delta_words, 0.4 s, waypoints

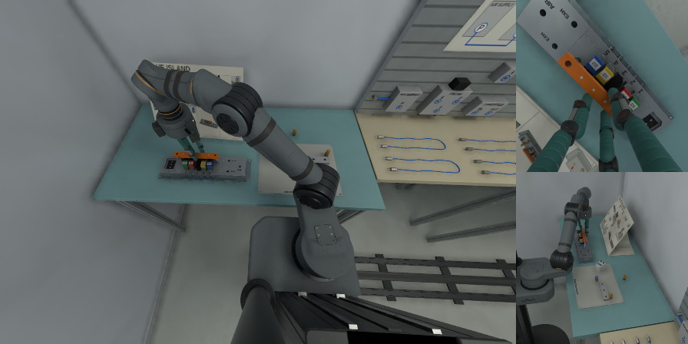R -246 556 403, 4 100 0, -4 0 -100, 30. Base. Camera 646, 0 87 49, 100 0 0

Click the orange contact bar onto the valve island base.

R down 10 tipaway 0 close 8 B500500500
